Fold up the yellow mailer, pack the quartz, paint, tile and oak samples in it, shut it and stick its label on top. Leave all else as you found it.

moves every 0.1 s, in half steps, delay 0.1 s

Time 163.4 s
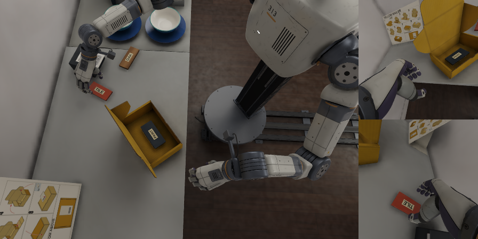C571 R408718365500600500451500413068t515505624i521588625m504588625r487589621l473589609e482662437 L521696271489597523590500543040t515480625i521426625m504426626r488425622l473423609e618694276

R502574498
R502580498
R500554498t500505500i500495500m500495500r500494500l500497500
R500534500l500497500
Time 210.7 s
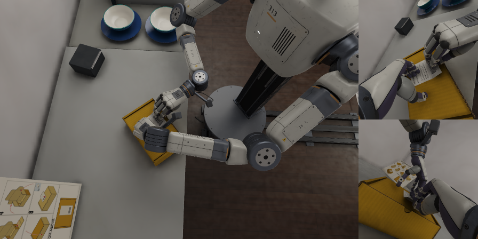C571 R482712324441567456446426459001t516537624i521553625m504554625r488552621l473551609e506695438 L475712308513599496570488430058t515490625i521416625m504418624r487415622l473416611e563666281

R502496502505500493500t499492499r500508500l500508500 Lm500491503
R509494504508500488500l500503499
R516492507513500483500t499494500 Lm499490503
R524490512516500479500t498495500 Lm498489503
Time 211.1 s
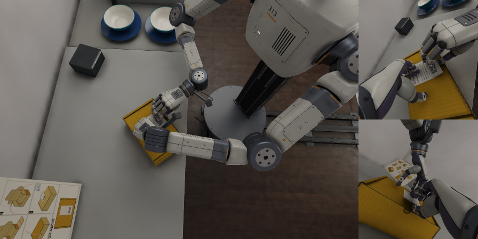C571 R482711324444571458443430457017t516530623i521562625m504562625r488562621l472563610e505694437 L475712308513599496570488429058t515490625i521416625m505418625r487415622l473416611e564666281

R524492518518500474500t498485500i500510500m500510500r500510500l500510500
R518492523516498475500t498483500l500510500 Lm497489503
R496492535512496476500t499483499
R466494551508494478500t499489500l500503500e469456556 Lm496490503
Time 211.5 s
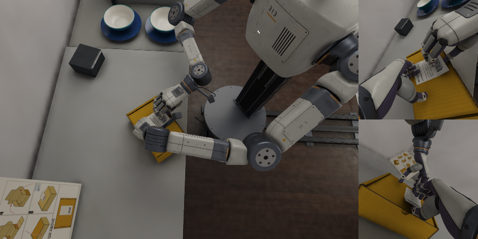C571 R486711327455583466434444450033t515522624i522570625m504569625r488570622l472572609e503693437 L475712308513599496570489429059t515490625i521416625m506416625r487415622l473416611e564666281

R446502552505494481500e469448565
R446502540501496486500t500505501 Lm497491502
R465516522500498490500t501509501
R481534507t501509501
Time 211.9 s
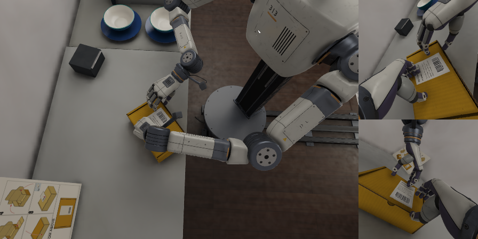C571 R480710337467589468429455446045t514512624i522572625m504572625r488573621l472575609e499684448 L475711308512599496570489429060t515490625i521416625m504415626r487415622l473416611e564666280

R488546500t499509500 L499520492r500501500
R482556493t499508500 L492522489m499493501
R476556490t499505500 L488522488m500495501
R480550489 L493522493m501497500
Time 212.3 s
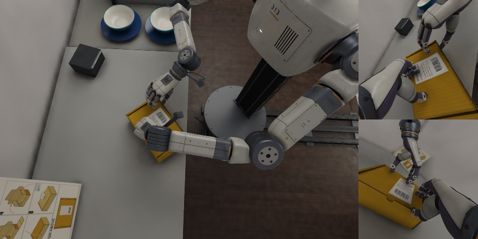C571 R479712339470590467428456446030t515527623i522573625m504572625r488573621l472575609e499684450 L475711308512599495570488430062t515490625i521416625m501411626r487415622l473416611e563666281

R482544493t500492503 L507522505
Rt500492503 L523520516m502498501
Rt500496501m500503502 L541518527m502498502
R495514497502500500500t501498501m500505503 L551518534m504499502
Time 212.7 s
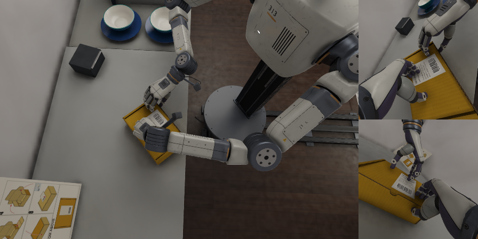C571 R477717338469589467428456446034t514521625i522573625m504569623r488573621l472575609e500685450 L475712308512599496571489430061t515490625i521416625m501412625r487415622l473416611e564667280

Rt501499500m499505504 L551518536e533516480
Rt500501499m499506504 L551516536m503500502
Rt500502499 L546516532m503500502
Rm500507504 L539516527
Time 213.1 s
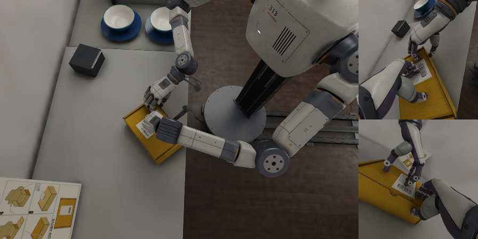C571 R477717338468589468429455446036t515520625i522573625m504569623r488573621l472575609e500686450 L484712315512599495571488430061t515490625i521416625m503413625r487415622l473416611e571670276

Rm500507504 L528516517m503499501
Rm500508504 Lm502499501
Rm500508504
hold
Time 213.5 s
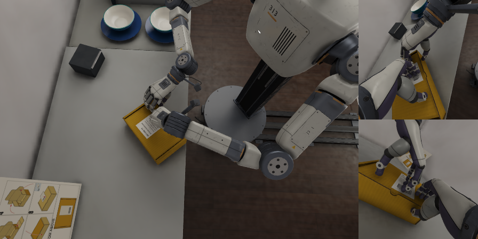C571 R477717338468589467429455446037t515521625i522573625m504572625r488573621l472575609e500686450 L490712319512599496571488430060t515490625i521416625m505416625r487415622l473416611e574672274

Rt500501500 L504514497
Rm500503502 Lm500498501
Rm500501502
Rt500502500m500499501
Rm500498501 Lm499498501
Rm500497500 L506514501
Rt500502499m500496499 L511516504
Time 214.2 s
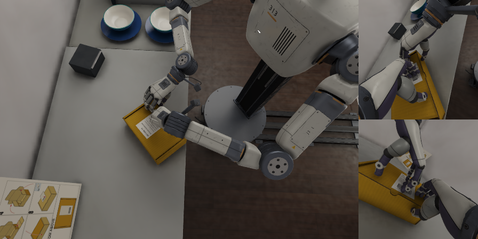C571 R477717338468589467429455446039t515521625i522573625m504577627r488573621l472575609e500686450 L490712319513599496570488430059t515490625i521416625m505416625r487415622l473415611e574672274

L514516508
Rm500495499 L514516508m501498502
R498512498t500502500i499499500m500496499r500496500l500496500 L511516504
Rt500506500i499497500r500495500l500495500
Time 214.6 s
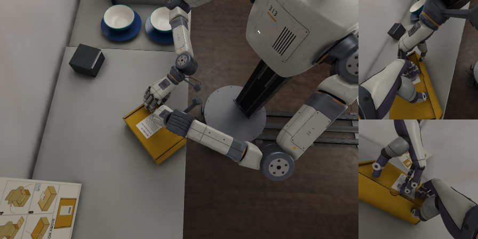C571 R477717337468589467429455446039t515520624i521573625m504577626r488573621l472575609e500686450 L492712321512599496571488430059t515490625i521416625m503416625r487415622l473415610e576672274

Rt501508499i500496499m500495499 Lm501497502
Lm501496502
Lm501496502
R498500500 L504506497
R500480500 L504488497i501500500
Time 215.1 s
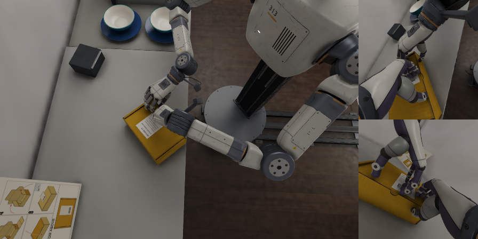C571 R477717338468589468429455446037t515522624i521570625m504577626r488570622l472570609e500686450 L492712321512599496570488430059t515490625i520416625m504417625r487415622l473415610e576673274

R502454502t500503499i500501500m500498499r500501500l500502500e484482499 L502466498t500510500i501489500m501484501r500490500l500489496
R503434504t500492501i500511502m500509501r500512501l500508501e478474500 L502444498m501485500
R489426520t499479501i500522501m500518500r500520501l499522499e476462514 L517430483i500493500m500494499l500492497
R467426541t500476501i500522500m500519500r500522500l499522497e477448539 L541424456m499502499l499495498
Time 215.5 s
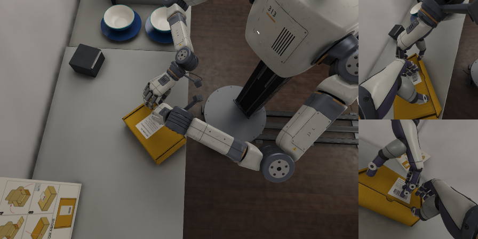C571 R477708338469590468428456446043t515520624i521576626m504579626r488576622l472576610e498683450 L493705320514599495570487430080t515499625i521406625m505401626r487407622l473408608e575670273

R446426559r500515499l500515496e479432563 L562424428m499504499
R435432567m500505500l501505498e485422574 L572428416t500501500l499497499
R433438569 L576434413
R435444567 L574440416
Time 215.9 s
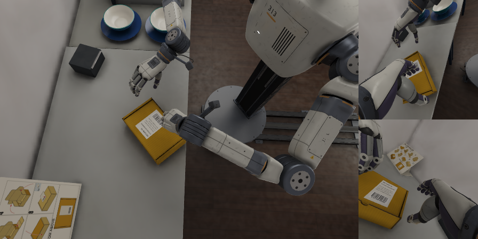C571 R467694350469590468428456446080t515499625i521594625m504594625r488594622l472594607e494671460 L505690307514599495570486430080t515501625i521406625m504405625r487406622l473405607e584664263

R450458552 L557456435
R474478527 L528478466
R491496508
hold
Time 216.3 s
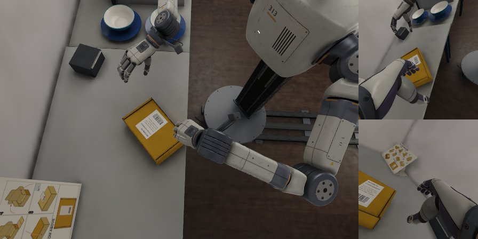C571 R459687358469590468428456446080t515499625i521594625m504594625r488595622l472596607e494659471 L514683296514599495570486430080t515501625i521406625m504405625r487406622l473404607e595660256

L498502500
hold
hold
hold
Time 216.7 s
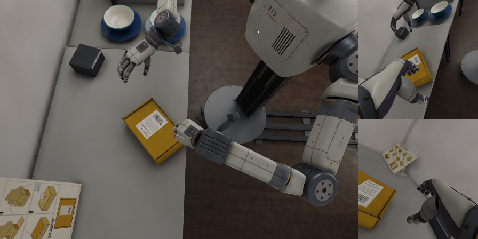C571 R459687358469590468428456446080t515499625i521594625m504594625r488595622l472596607e494659471 L514683296515599495570486430080t515501625i521406625m504405625r487406622l473404607e595660256

hold
hold
hold
hold
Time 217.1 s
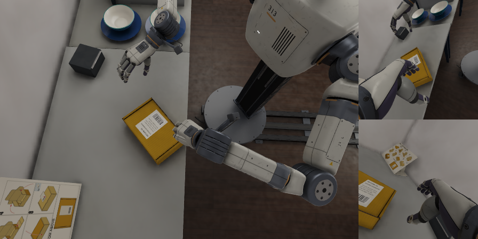C571 R459687358469590468428456446080t515499625i521594625m504594625r488595622l472596607e494659471 L514683296515599495570486430080t515501625i521406625m504405625r487406622l473404607e595660256

hold
hold
hold
hold
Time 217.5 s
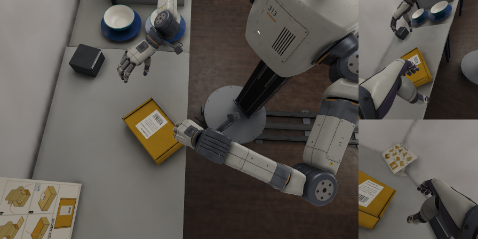C571 R459687358469590468428456446080t515499625i521594625m504594625r488595622l472596607e494659471 L514683296515599495570486430080t515501625i521406625m504405625r487406622l473404607e595660256

done
